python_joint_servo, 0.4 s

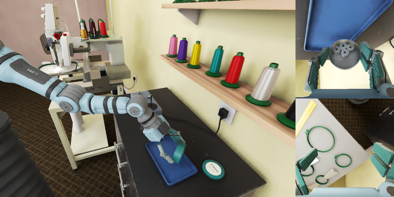R joints 70 0 45 0 -115 0, 553 -212 176, 0 0 -100, 0 100 0, 120. L joints 50 17 46 12 -58 -25, 648 378 66, 61 12 -78, 14 96 25, 74. Torso joints 487. Camera 705 -21 530, -34 79 -52, 92 40 1
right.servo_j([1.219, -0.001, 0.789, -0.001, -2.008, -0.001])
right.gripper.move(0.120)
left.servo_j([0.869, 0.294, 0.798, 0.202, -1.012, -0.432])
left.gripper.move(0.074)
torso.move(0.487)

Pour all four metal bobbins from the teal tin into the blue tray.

right.servo_j([1.218, -0.001, 0.792, -0.002, -2.010, -0.001])
left.servo_j([0.684, 0.309, 0.912, 0.317, -0.730, -0.365])
left.gripper.move(0.065)
